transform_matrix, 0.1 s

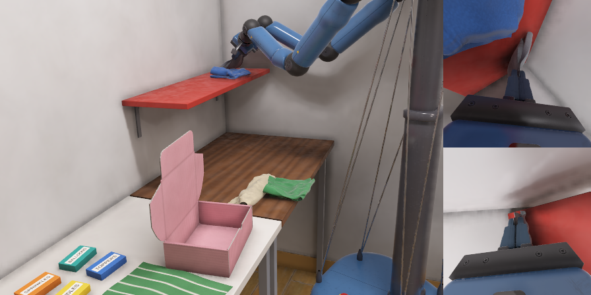R 793 -124 441, 74 -23 -64, -68 -20 -71, 6. L 760 -14 440, 72 -36 -59, 68 20 71, 4. Base. Camera -544 1575 642, 64 -71 -31, -75 -66 -5
right matrix: -0.036 -0.676 0.736 0.793 -0.954 -0.196 -0.226 -0.124 0.297 -0.710 -0.638 0.441; gripper: 0.006
left matrix: 0.138 0.680 0.720 0.760 0.911 0.198 -0.361 -0.014 -0.388 0.706 -0.593 0.440; gripper: 0.004
base: 0.000 0.000 0.000

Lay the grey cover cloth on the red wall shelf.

right matrix: -0.033 -0.682 0.730 0.780 -0.954 -0.196 -0.226 -0.127 0.298 -0.704 -0.644 0.433; gripper: 0.005
left matrix: 0.138 0.680 0.720 0.748 0.911 0.198 -0.362 -0.017 -0.389 0.706 -0.592 0.432; gripper: 0.001
